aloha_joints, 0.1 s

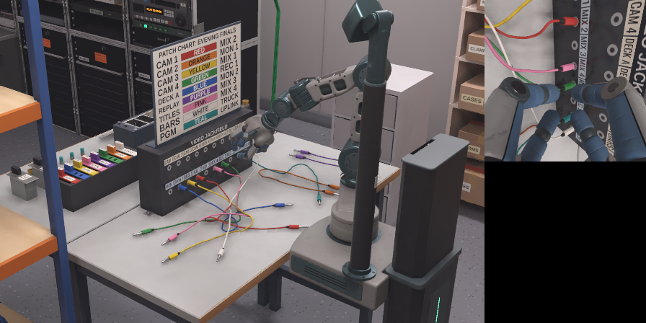R joints 61 -81 -11 136 12 15 56, 540 -71 1024, 65 3 -76, 56 -69 46, 26, tips 0 -23 158, 23 0 158, 0 23 158, -23 0 157. Torso joints 580. Base. Camera -863 1605 2016, 58 -69 -43, -77 -64 0
[1.058, -1.409, -0.198, 2.380, 0.210, 0.267, 0.971, 0.16, 0.000, -0.023, 0.158, 0.023, 0.000, 0.158, 0.000, 0.023, 0.158, -0.023, 0.000, 0.157, 0.580, 0.000, 0.000, 0.000]

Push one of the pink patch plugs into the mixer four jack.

[1.048, -1.410, -0.179, 2.396, 0.222, 0.210, 0.981, 0.16, 0.000, -0.023, 0.158, 0.023, 0.000, 0.158, 0.000, 0.023, 0.158, -0.023, 0.000, 0.158, 0.580, 0.000, 0.000, 0.000]
